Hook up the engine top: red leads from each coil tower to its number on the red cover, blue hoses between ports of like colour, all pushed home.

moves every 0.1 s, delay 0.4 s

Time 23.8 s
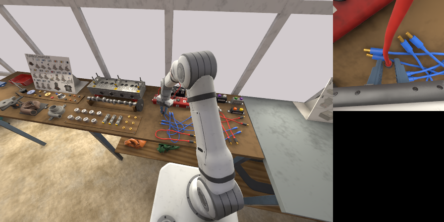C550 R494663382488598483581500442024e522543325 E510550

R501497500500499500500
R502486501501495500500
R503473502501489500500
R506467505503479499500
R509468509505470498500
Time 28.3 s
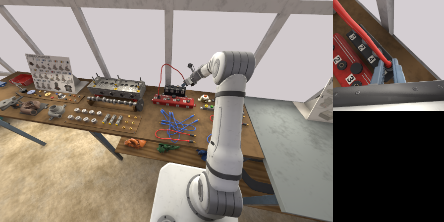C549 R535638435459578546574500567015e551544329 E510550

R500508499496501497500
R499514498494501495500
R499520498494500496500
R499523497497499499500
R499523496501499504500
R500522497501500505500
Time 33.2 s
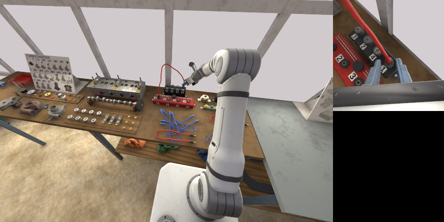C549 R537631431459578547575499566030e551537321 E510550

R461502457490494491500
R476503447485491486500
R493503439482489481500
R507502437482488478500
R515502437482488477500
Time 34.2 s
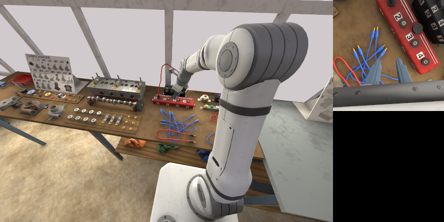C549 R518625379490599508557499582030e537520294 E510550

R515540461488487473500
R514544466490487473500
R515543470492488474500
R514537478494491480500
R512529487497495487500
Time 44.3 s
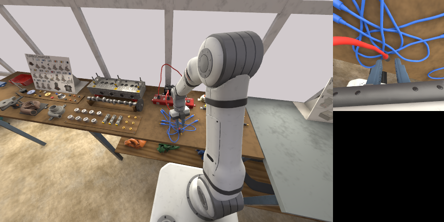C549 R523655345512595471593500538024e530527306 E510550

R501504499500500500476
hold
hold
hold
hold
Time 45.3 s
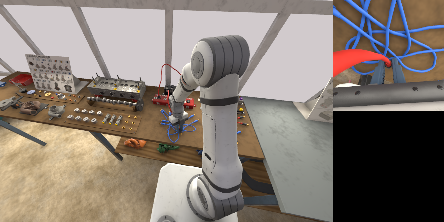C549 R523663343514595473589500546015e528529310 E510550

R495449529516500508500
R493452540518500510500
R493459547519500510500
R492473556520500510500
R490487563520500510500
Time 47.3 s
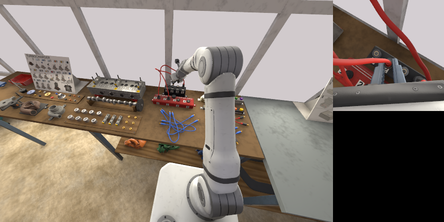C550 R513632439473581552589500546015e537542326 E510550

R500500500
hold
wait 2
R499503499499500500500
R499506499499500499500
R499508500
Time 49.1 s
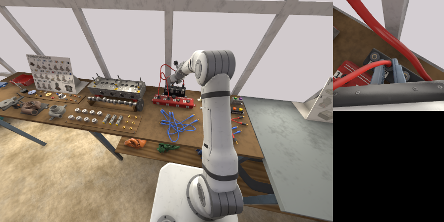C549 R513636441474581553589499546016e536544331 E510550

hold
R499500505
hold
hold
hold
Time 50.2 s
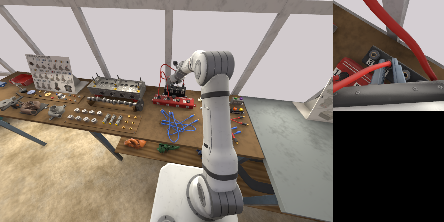C549 R513637439476586546589500546015e536545330 E510550

R499512503503501501500
R499511503499500499500
R500511503497500499500
hold
hold
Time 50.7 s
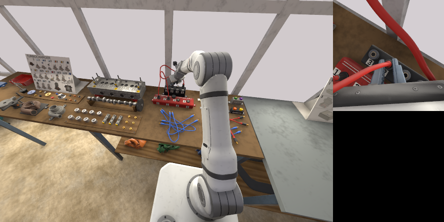C549 R513638440476585548589499546015e536545331 E510550

hold
hold
R499514503495500498500
R499518502492500496500
R499522502493500496500
R500525501497500499500
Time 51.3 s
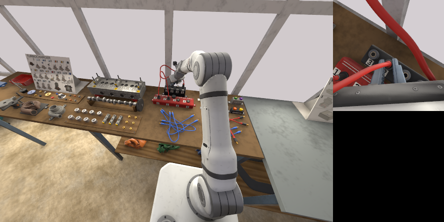C549 R513638440477586546589500546015e536546331 E510550

R499525501502500502500
R499525500504500503500
R499523501499500500500
R499519502494500497500
R500510503496500498500
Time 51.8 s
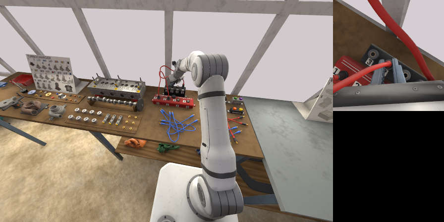C549 R513639441478587545589500546015e535547333 E510550

R500501504500500500500
R500498504
R500498504501500500500
hold
hold
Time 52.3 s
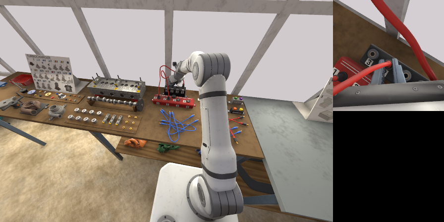C549 R513639439477586545589500546015e536546331 E510550

R499505503498500498500
R500512502494500497500
R500519501493500497500
R499525501
R499526500500500501500
R499526500504500503500
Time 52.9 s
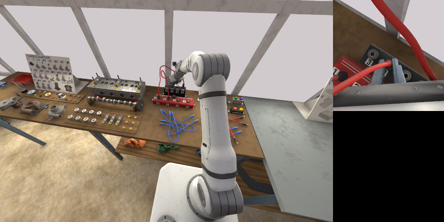C549 R513640440478588543589500546015e535547333 E510550

R499526500498500500500
R499523501492500496500
R500512502495500498500
R500501504500499500500
R500498504502500501500
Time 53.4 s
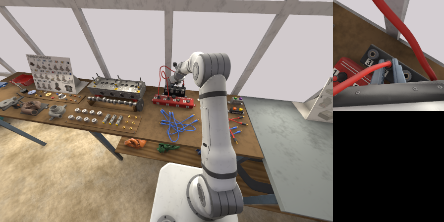C549 R513640441476585547589500546015e535547333 E510550

R500498504502500500500
hold
hold
R500498504502500500512
hold
hold
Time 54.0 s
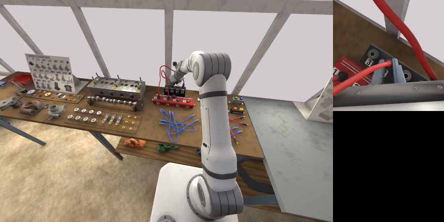C549 R513640439477586545589500546015e536546331 E510550

hold
R501491496
R505477490
R508466478500500500503
R510463464
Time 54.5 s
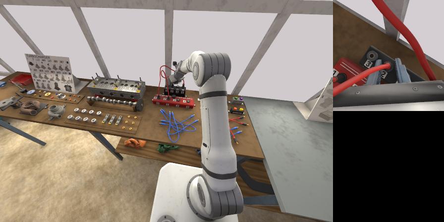C549 R513639440477586546589499546027e536546331 E510550

R508471453
R504485445499500500500
R500497440495501498500
R499502437489503495500
R508503440485505493500
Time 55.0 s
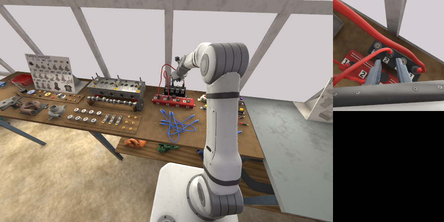C549 R517624426477585547589499546030e538532316 E510550

R525502446484505492500
R542502454484505493500
R552502462483505493500
R555501467483505493500
R556501468483505493500
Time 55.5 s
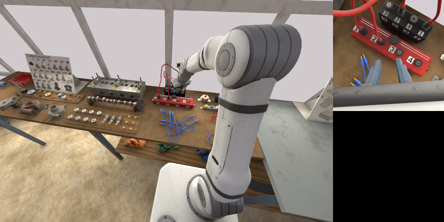C549 R524624392488595529592499540030e539521296 E510550

R557500467483505494500
R557500468483505494500
R556500468483505494500
R556500468483505494500
R556499468483505495500
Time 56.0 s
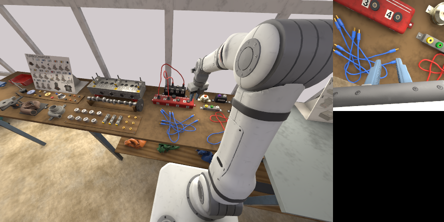C549 R550624375499600503595500532030e546520293 E510550

R556500468482505495500
R555506469482505495500
R552516470482505495500
R546528473482505496500
R539539477483505496500
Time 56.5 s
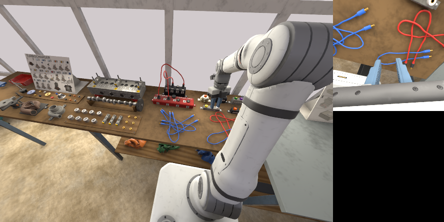C549 R579624358507596472597500524030e554522296 E510550

R534545479483505497500
R531547479483505497500
R525544481485504497500
R516537483489503498500
R508524488494501499500
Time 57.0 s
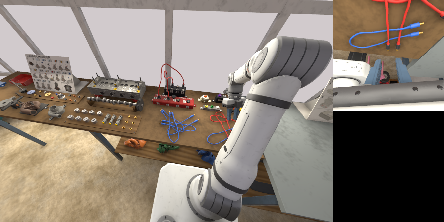C549 R602640344508582443599500514030e568533312 E510550

R503511494
R500502499
hold
hold
hold
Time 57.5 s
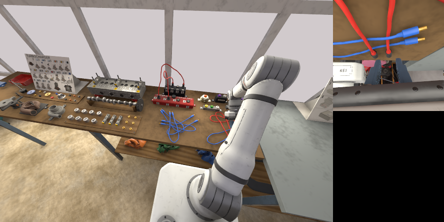C550 R610656336507570429600500510030e577546322 E510550

R501509488500501500494
R503518477500502501500
R503522476
R502520483
R501512491
R500505497500500500476
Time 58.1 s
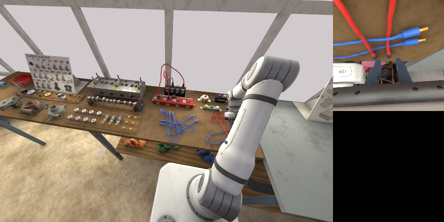C550 R610659333507570429600500509027e580546322 E510550

R500502499
hold
hold
R498499499
R495484497
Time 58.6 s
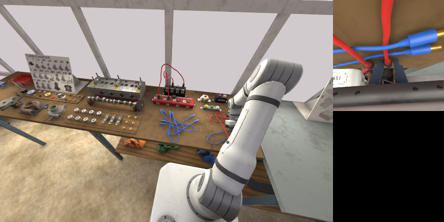C549 R611666327506571429600500508016e581548323 E510550

R491466496
R482453491
R474450487
R468449484
R466450483
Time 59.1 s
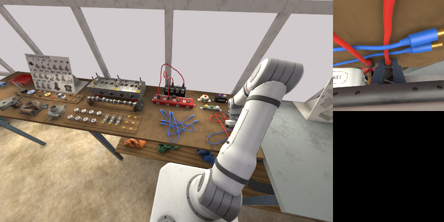C550 R609659326506571429600500508015e579543318 E510550

R465450483499501500500
R465451483
R465451484
R464453487500500501500
R461463502505497501500
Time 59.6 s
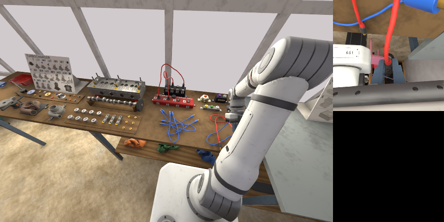C549 R595634319506571430600500508015e563525299 E510550

R460476519511493502500
R466494536518488504500
R473511548524484506500
R477520554527482508500
R477522555528481510500
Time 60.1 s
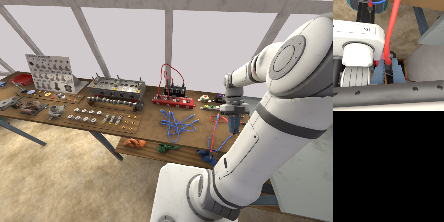C549 R575612315508574434599500512015e549515279 E510550

R477521555528481512500
R476520556527481514500
R474520556526482516500
R474520555525482518500
R473519554524481520500
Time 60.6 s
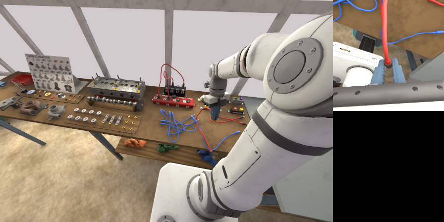C549 R559619344509598480589501545015e545515276 E510550

R473517554522481521500
R473516553521482522500
R473515552519483523500
R474515552516485521500
R475517552513487518500
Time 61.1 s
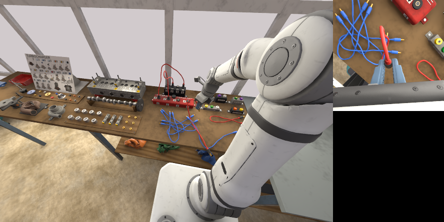C549 R546628369480596517570502571015e548518287 E510550

R475520551508492511500
R476522548
R478522537
R483520525
R491512513
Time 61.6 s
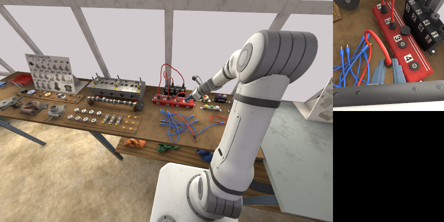C550 R531638398441575530546501589015e553531313 E510550

hold
hold
hold
R502503500500500501500
R504506499501500502500
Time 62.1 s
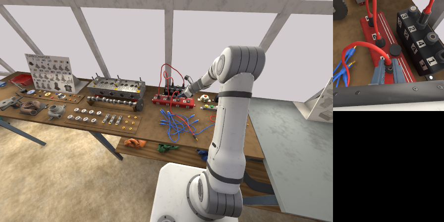C550 R523646410441574531546500589015e551539324 E510550

R503509499
R501509500
R500510499
R500513498499501499500
R500515497498500498500
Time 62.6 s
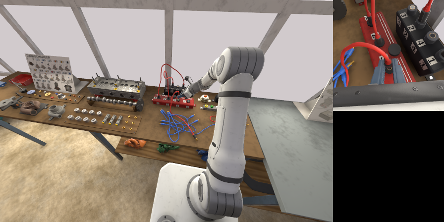C550 R524648410439573532546500589015e552540325 E510550

R500517497497500497500
R500519496
R499521496496500497500
R499519496
R500517496
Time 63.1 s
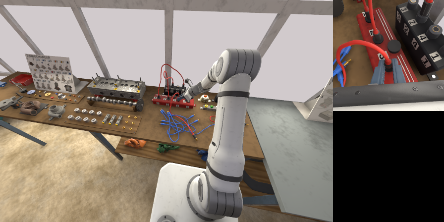C549 R524651411440573533547499588015e552542327 E510550

R500508498497499499500
R500500500498499500500
R500498500
R500497500
hold
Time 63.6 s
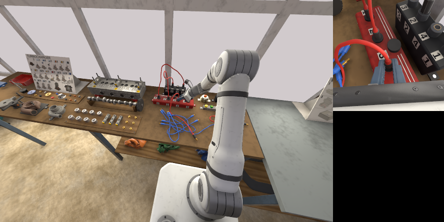C549 R524652411440573533547499588015e552543328 E510550

R500497500500500500500
hold
hold
R500497500500500500512
hold
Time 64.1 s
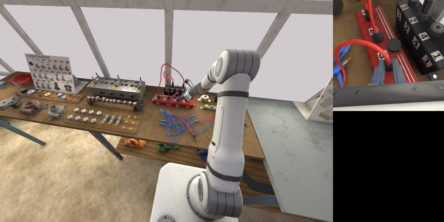C550 R524652410440573531546500589015e552542327 E510550

hold
R501500499
R502499498
R509488494499499498500
R518476488497498494500
R526475478492494484500
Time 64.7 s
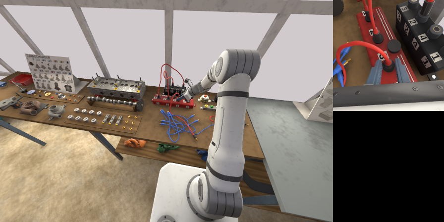C549 R524651410440573531546500589027e552542327 E510550

R531481469488490474500
R536490462487488467500
R541497455487488463500
R543501453488488462500
R544501454490488462500
